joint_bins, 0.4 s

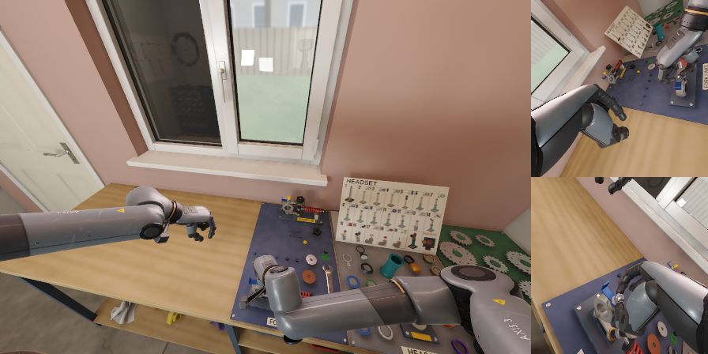R joints 56 38 -96 120 10 -68 92, 409 68 113, 0 4 -100, 91 41 2, 6, tips 17 30 107, 25 61 109, 6 45 63, -14 43 56. L joints 41 105 -62 135 85 -27 3, 469 267 231, 0 -1 -100, -73 68 -1, 3, tips 17 -32 123, 25 -60 125, 6 -44 75, -13 -40 66. Torso joints 764. Base. Camera 137 13 730, 81 12 -58, 15 -99 0

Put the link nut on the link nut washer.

128 128 128 128 128 127 129 30 128 125 128 128 131 128 128 128 131 128 128 131 128 128 128 128 128 128 128 10 128 128 128 128 128 128 128 128 128 128 128 128 128 128 128 128
